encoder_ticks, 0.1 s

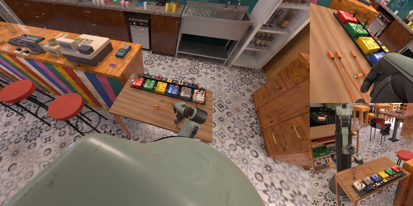R joints -3 0 133 29 -104 -33, 457 128 91, 0 2 -100, 64 77 2, 6, tips 22 39 129, 24 74 130, 8 52 90, -13 48 80. Torso joints 625. Base. Head 38 57. Camera 86 43 772, 44 34 -83, 61 -79 0
2016,2049,3563,2373,865,1671,6,22,39,129,24,74,130,8,52,90,-13,48,80,625,0,0,2048,2475,2692

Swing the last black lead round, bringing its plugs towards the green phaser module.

2129,2024,3566,2422,837,1669,6,23,38,129,24,74,130,8,52,90,-13,48,80,625,0,0,2048,2473,2692
